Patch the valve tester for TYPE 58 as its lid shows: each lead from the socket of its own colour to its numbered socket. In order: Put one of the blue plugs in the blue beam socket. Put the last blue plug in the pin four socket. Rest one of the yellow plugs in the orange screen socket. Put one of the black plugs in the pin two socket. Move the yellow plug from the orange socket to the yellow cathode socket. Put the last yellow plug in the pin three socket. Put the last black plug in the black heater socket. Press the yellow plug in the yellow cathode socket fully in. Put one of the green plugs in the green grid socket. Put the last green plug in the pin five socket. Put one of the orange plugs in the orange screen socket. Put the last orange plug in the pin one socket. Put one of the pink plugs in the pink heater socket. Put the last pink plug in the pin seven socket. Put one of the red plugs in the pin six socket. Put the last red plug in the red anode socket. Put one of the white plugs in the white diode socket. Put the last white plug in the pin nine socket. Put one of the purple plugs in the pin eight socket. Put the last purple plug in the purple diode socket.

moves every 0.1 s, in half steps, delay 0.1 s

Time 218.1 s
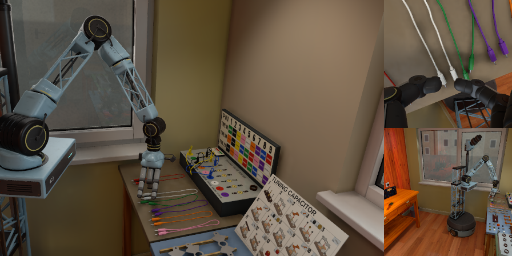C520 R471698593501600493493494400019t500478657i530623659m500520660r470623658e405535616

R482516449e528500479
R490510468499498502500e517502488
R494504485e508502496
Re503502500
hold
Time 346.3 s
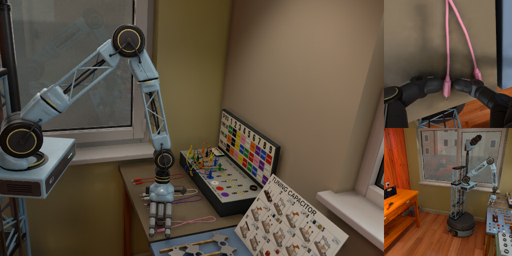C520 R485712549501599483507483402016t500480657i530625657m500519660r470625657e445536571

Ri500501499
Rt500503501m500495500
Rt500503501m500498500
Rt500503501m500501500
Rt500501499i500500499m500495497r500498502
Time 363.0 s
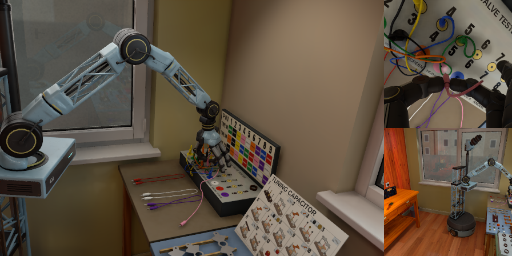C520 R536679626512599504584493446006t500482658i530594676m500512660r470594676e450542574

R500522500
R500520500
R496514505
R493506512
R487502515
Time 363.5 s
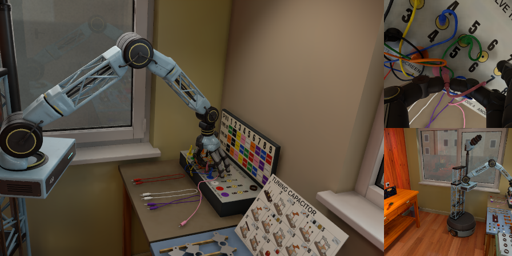C520 R536684627512599505583493445006t500482658i530594676m500512660r470594676e451544576

R484500516
R484498516
R486498514
R493500505
R505500494
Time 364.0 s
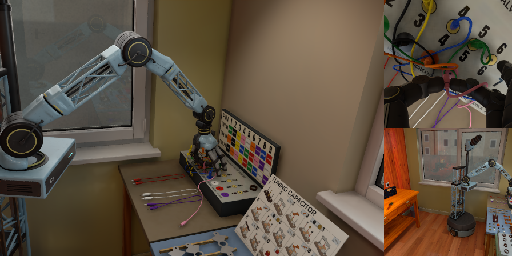C520 R532684631512599505583493445006t500482658i530594676m500512660r470594676e449543578

R514500486
R516500484
R510500491
R504498495
hold
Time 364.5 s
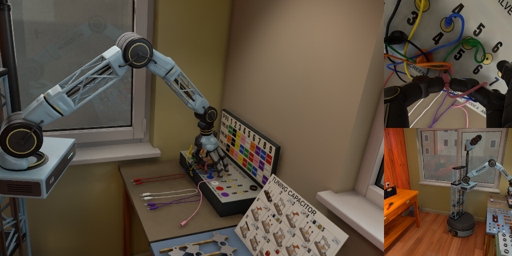C520 R535684628512599505583493445006t500482658i530594676m500512660r470594676e450544577

hold
R506500505501500498500
R509500510
R508500509
R505500504498500499500
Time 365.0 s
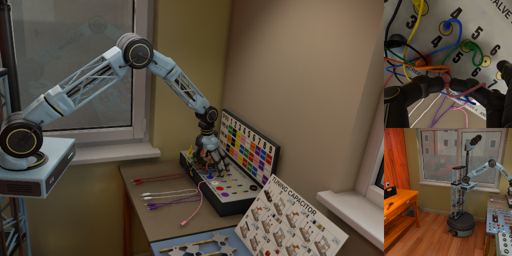C520 R536684630512599505583493445006t500482658i530594676m500512660r470594676e451545577

R495500496
R488500493
hold
R497498497
hold
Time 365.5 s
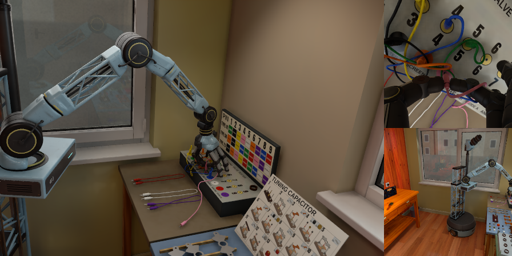C520 R535684629513599504583492445006t500482658i530594676m500512660r470594676e450544577

hold
R493500502
R489500504
R496500499
R507500495503500500500
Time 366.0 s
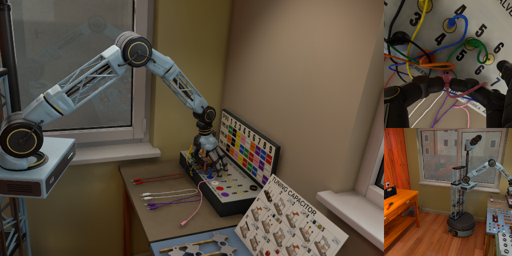C520 R534684629513599504583492445006t500482658i530594676m500512660r470594676e449543578

R509500495
hold
hold
R498500499
hold
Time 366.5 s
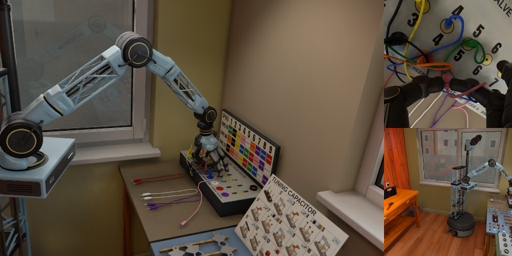C520 R535684628513599506583492445006t500482658i530594676m500512660r470594676e450543576

R500500500497500500500
R500500500495500503500
R499502502496500502500
R500502500
R500504500
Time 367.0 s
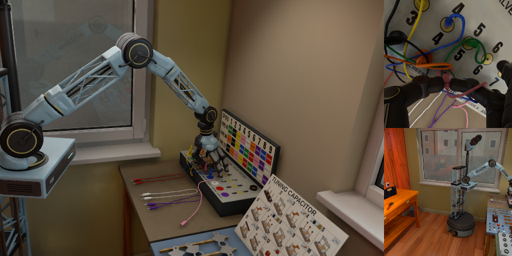C520 R535685628512599503583492445006t500482658i530594676m500512660r470594676e450544578

R500506500
R501506498
hold
hold
R500510500
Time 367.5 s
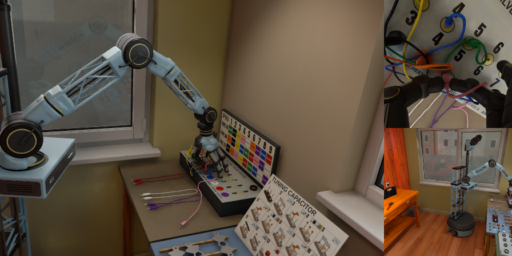C520 R535685629512599503583492445006t500482658i530594676m500512660r470594676e450545578

R500516497
R501522498
R501524498
R501528496
R498530493
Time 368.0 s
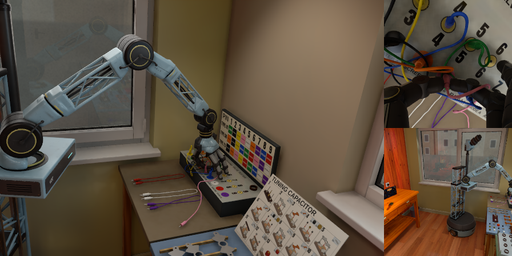C520 R535688629512599504583492445006t500482657i530594676m500512659r470594676e451547579

R497524495
R497524497
R498524496
R502522494
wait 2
R502520494497496500500
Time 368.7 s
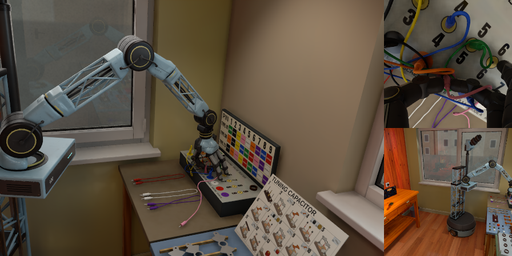C520 R535689629512599504583492445006t500483656i530594676m500512658r470594676e452547579

R502518494497492500500
R501522493497490500500
R501526493498492499500
R499528494500494500500
R498528496
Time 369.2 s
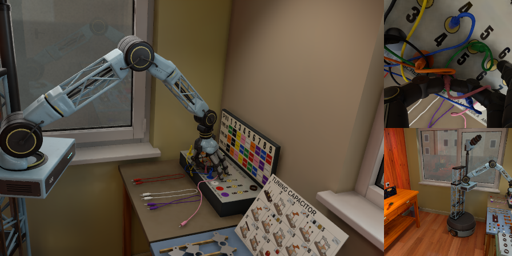C520 R535689629512599503587491451006t500482656i530594676m500512658r470594676e452547579

R501528496499504502500
R502526494499508502500
R502524494500510500500
R501520493500508500500
R501520493500506500500
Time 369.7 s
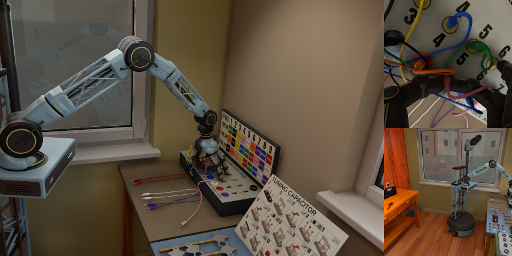C520 R535689629512599504584492446006t500482656i530594676m500512658r470594676e452547579

hold
hold
R501510493t500512495i500503499m500482492r500503499
R501500493t500507498i500515493m500491497r500515493
R499492494t500498500i500524486m500504501r500519490
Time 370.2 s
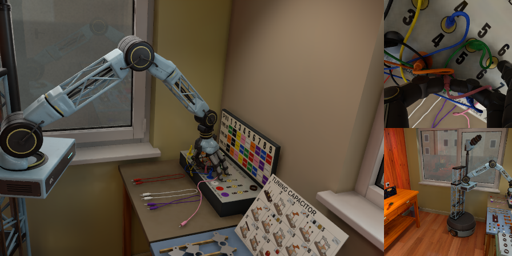C520 R535689629511599504583492445006t500482657i530596675m500512658r470596675e452547579

R498484493t500492501i500521487m500512502r500521487
R493470486t500487502i500516489m500518501r500516489
R488460477t500486502i500510492m500515501r500512490
R480460468t500493500i500506495m500507500r500507494
R474460460t500498499m500501500r500504496
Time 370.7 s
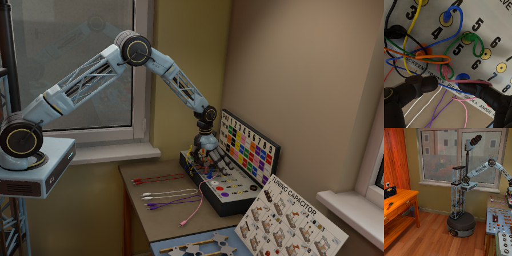C520 R533682625512599503583492445035t500470659i530622659m500528660r470621660e449542577

R470450457t500501499
R472440459
R480448468t500501500r500504496e473460467
R487462479r500503497
R493482489
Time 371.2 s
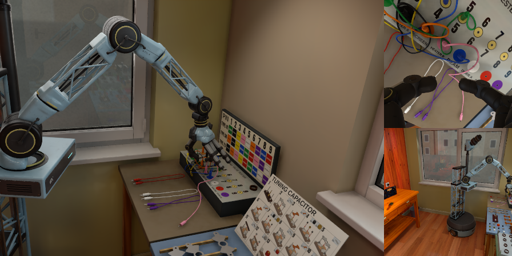C520 R527669615512599504583492445035t500470658i530624657m500528660r470622660e440529567

hold
hold
Rr500503497
R500500497
R496502489
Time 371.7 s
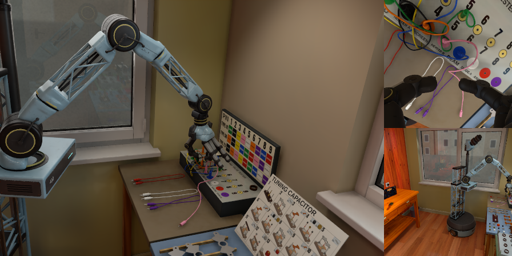C520 R526668615512599503583492445035t500470658i530624657m500528660r470620661e439528567

R494506476t500502500m500498500r500505496
R487510456t500505500m500495500
R481514435
R473518413500502500500t500504500m500495500
R469522396t500503500m500496500
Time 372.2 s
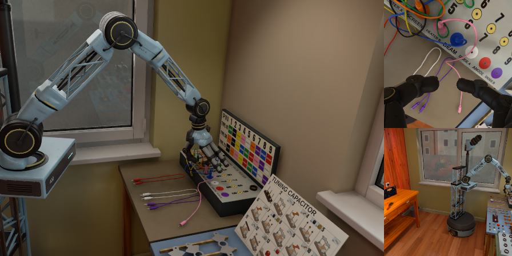C520 R522671601512599503583492445026t500474658i530624657m500523660r470624657e438525561

R466528391502502501500t500503500
R467534389t500499499m500498499
R467542392t500503498i500496503m500493497r500497503
R469550396500502500500t500501500i500501499m500500501r500500499
R469556399t500502499i500499500m500497499r500499501
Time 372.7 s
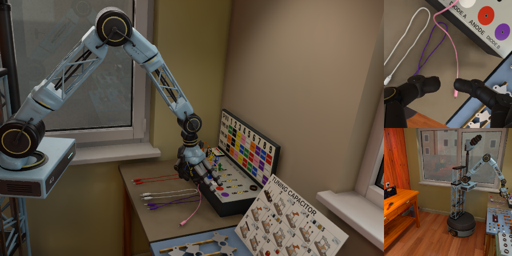C520 R515679576512599504583492444018t500476657i530622659m500518658r470624658e437522550

R471562400502502501500t500501501i500503498m500503502r500502498
R471566403e530522439
R472566409e531526440
R476556423r500502498
R481544438
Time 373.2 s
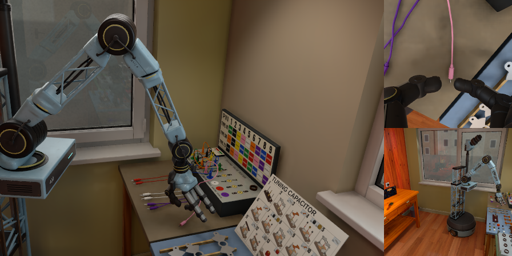C520 R507696550512599505582493443019t500477658i530625657m500520660r470622659e444526535

R486530454
R490520471500502500500
R496508486
hold
hold
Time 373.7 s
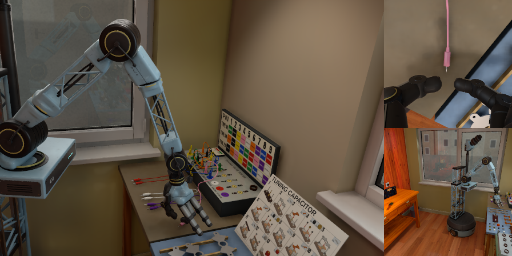C520 R505702541512599505581493442019t500477658i530625657m500520660r470623659e447530528

hold
R507506511496500499500
R515510520491502498500
R521516531487502497500e513514584
R525518536484502497500e513520597
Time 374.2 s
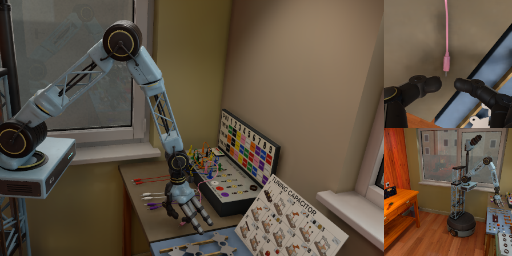C520 R507704545513599500581489442019t500477658i530625657m500520660r470623659e449531538

R522522534484504497500e515526595
R520526527487502497500t500501500m500499500r500502498e513528584
R511528515491502498500r500503497e514528558
R506526505e513522531
R500520500498500499500e511516515
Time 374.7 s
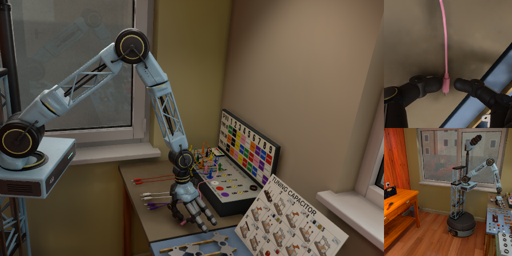C520 R511711551514599490579483441018t500478658i530625657m500519660r470622659e453538555

R498514499e506510508
R499508502e503506505
Re503506503
Rt500500501m500498500r500502498
Rt500503501m500495500
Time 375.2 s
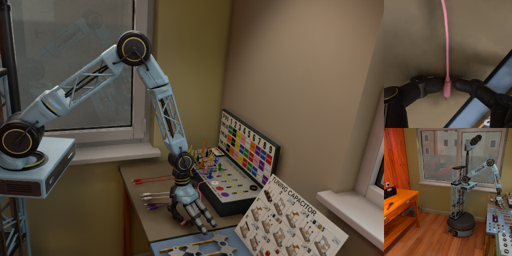C520 R511712551514599490580483442016t500480657i530625657m500519660r470622659e454539555

Rm500495500
Rt500503501m500495500
Rt500503501m500495500
Rt500503501m500495500
Rt500498501m500499499
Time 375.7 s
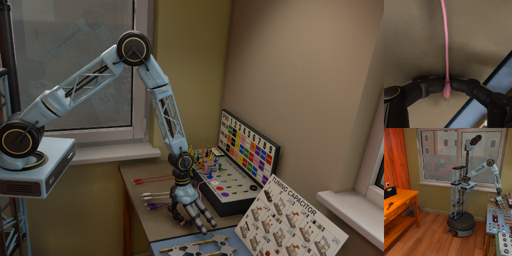C520 R511712551514599490580483442006t500483657i530625657m500513661r470621660e454539555

Rt500500499i500498502m500495497r500502499
Ri500497503r500500499
R498502499t500502500i500496503m500494498r500499501
R498496499i500497503m500495498r500496503
R498486499i500498502r500495504
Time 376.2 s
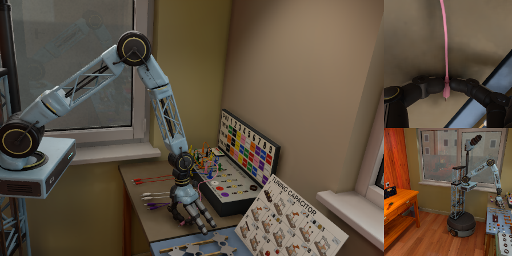C520 R511712551514598490579483442006t500483656i530621660m500512660r470622660e454539555

R500474500t500503499i500496503r500497502
R502462501i500498502r500498502
R500456500
R500462500
R500474500i500503497r500501499
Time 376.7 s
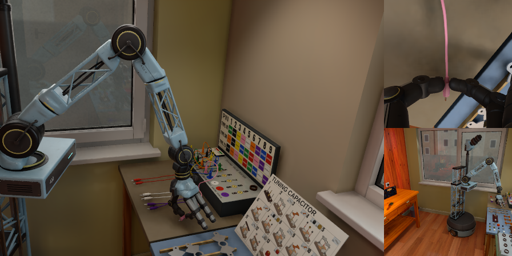C520 R511704551515598490580482442005t500483657i530617664m500512660r470617663e449534554

R500488500
hold
Rr500500499
Rt500504499r500498501
hold
R505494504504506498500
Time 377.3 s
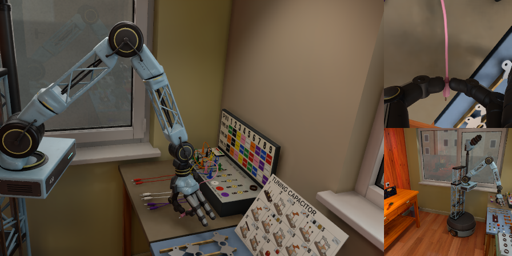C520 R511701551514598490580483442005t500483657i530614666m500512660r470617663e447532553

R509488510508514496500
R516480516518526491500
R521472525526534485500
R528464531531544479500
R532458537533552473500
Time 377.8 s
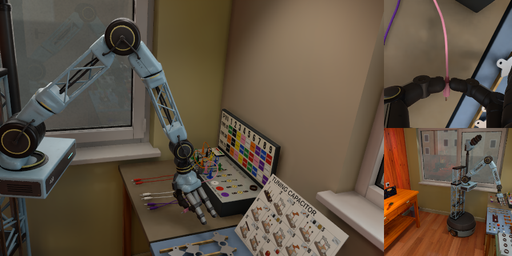C520 R515696555521598500564486425005t500483658i530614666m500512660r470616663e446529547

R534456541531554469500
R533456538527554468500
R531460538520550467500
R529464534514546467500e473490574
R530462536511546465500e476496573
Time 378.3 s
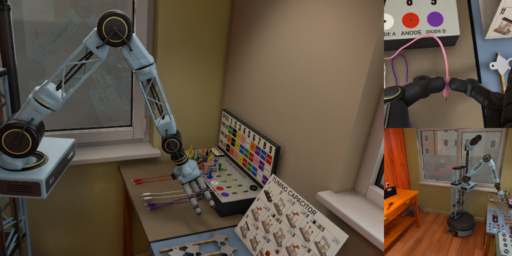C520 R525684566552585505515497401005t500483658i530614666m500512660r470616663e437523555

R533460535512546461500e479504579
R535456539511542455500
R537454543507534451500
R538454545499524448500
R543452549491516445500
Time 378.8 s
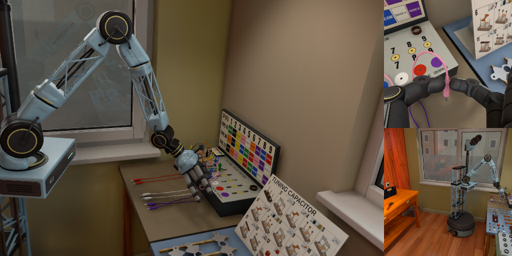C520 R534673575577563491483506402005t500483658i530614666m500512660r470616663e433524570

R543458551482512443500
R545468553478508442500
R542486550479506447500e528598607
R535502542481504453500
R524518533485504464500
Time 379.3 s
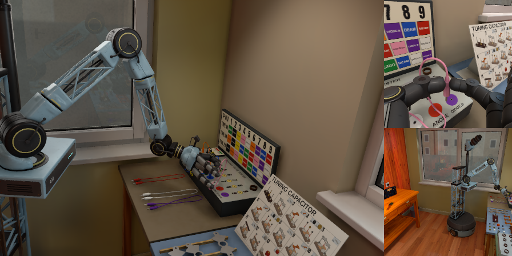C520 R546664588596515477476501403005t500484658i530614666m500512660r470616663e439546598

R518534523489502475500t500504497i500505496m500494498r500499501
R511546515494500485500i500504497r500498502
R505550507t500505496m500493497r500497503
R502546501
R500540500t500506496i500500499m500491496r500497502
